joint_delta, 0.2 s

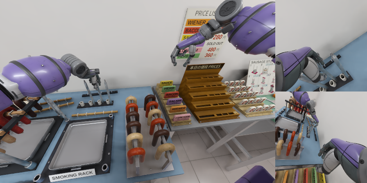R joints 128 75 -80 81 112 -81 -36, 509 -401 1115, 0 0 -100, 71 71 0, 30, tips 15 24 124, 24 70 125, 7 69 125, -10 40 66. L joints 116 18 -94 64 67 -53 40, 698 33 960, 4 -2 -100, -97 25 -4, 29, tips 15 -25 124, 24 -68 125, 6 -69 125, -10 -40 66. Torso joints 418. Base. Camera 170 -31 1309, 71 -28 -65, -37 -93 0

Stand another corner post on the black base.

R500500500500500500500501t500501500i500500500m500500500r500500500 L500500500500499500500498t500498500i500502500m500503500r500500500 B500500500
